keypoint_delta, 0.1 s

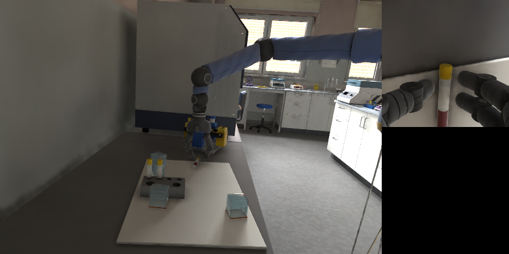R 60 420 1182, 4 100 -1, 98 -4 -20, 28, tips 0 -26 177, 15 24 178, -15 24 178. Base. Camera 463, 2 24 97, 100 -7 0

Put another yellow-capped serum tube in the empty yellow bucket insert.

R500509500496500501504500499t500500500i500500500m500500500
